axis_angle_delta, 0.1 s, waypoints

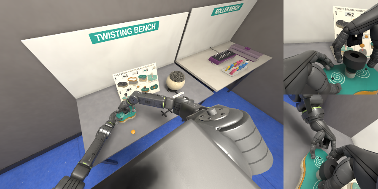R 497 -116 106, -1 -2 -100, 57 82 -2, 55, tips 13 5 105, 20 72 105, 4 72 105, -8 35 47, -18 35 43. L 501 -66 67, 9 -70 -70, -99 -3 -10, 42, tips 13 -12 104, 20 -67 105, 5 -67 106, -8 -34 56, -17 -33 50. Base. Head -31 52. Camera 114 -40 790, 53 -32 -79, -52 -85 0

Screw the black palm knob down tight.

right position: 0.3 -0.1 0.2; rotation: 0.03 0.00 1.00 54.4; gripper: 5.5; thumb: 0.0 0.1 0.0; index: 0.0 0.0 0.0; middle: 0.1 0.1 0.0; ring: 0.0 -0.2 0.5; little: 0.1 -0.4 0.5
left position: 0.0 0.2 -0.9; rotation: 1.00 -0.03 0.03 0.6; gripper: 4.5; thumb: -1.5 0.3 -0.2; index: 0.0 0.0 0.0; middle: -0.1 0.0 0.1; ring: 0.0 0.0 0.0; little: -0.1 0.0 -0.1
base: 0.0 0.0 0.0
head: 0.1 0.0
